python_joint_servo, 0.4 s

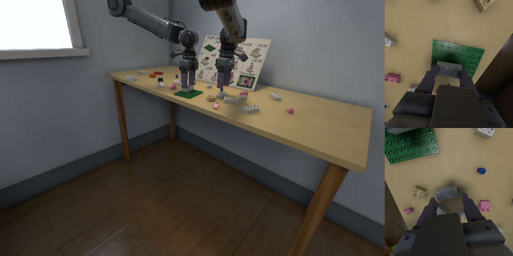R joints -15 14 -17 95 -34 -74 -46, 286 -182 805, 0 0 -100, 99 16 0, 62. L joints -3 9 -59 84 -9 -75 -12, 207 -24 784, 0 0 -100, -98 -18 0, 57. Torso joints 613. Base. Camera -490 -669 1026, 67 58 -46, 67 -74 5
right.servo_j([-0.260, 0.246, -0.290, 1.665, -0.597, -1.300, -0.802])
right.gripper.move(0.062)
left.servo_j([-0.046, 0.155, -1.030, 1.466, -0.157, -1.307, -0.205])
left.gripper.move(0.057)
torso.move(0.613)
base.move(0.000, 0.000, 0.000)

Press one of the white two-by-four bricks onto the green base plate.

right.servo_j([-0.258, 0.247, -0.293, 1.663, -0.595, -1.298, -0.802])
left.servo_j([-0.043, 0.152, -1.032, 1.453, -0.156, -1.299, -0.205])
left.gripper.move(0.047)
torso.move(0.614)
